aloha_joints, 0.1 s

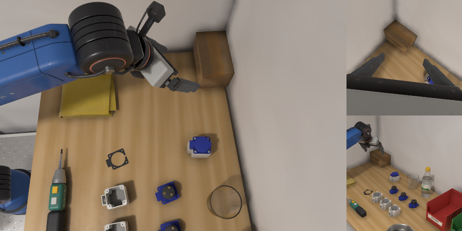R joints -9 10 67 14 69 -24, 1014 110 192, 51 31 -80, 53 -85 1, 128. Camera 955 -235 725, 6 37 -93, 100 -9 3
[-0.159, 0.179, 1.164, 0.240, 1.206, -0.416, 1.00]

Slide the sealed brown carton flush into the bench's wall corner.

done
